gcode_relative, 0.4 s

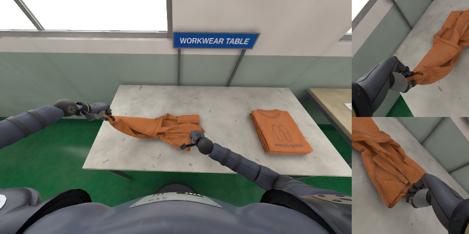R 427 -110 78, 2 1 -100, 99 10 2, 0, tips 15 36 125, 20 51 126, 3 52 126, -13 47 122, -28 49 109. L 515 393 223, 0 0 -100, -90 44 0, 0, tips 14 -35 124, 22 -49 125, 3 -49 127, -13 -47 122, -28 -90 109. Base. Head 0 55. Camera 123 0 792, 57 0 -82, 0 -100 0

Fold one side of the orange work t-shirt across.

T1 G91 G1 X0.3 Y-4.2 Z19.9 A0.0 B0.5 C0.2 S0.0
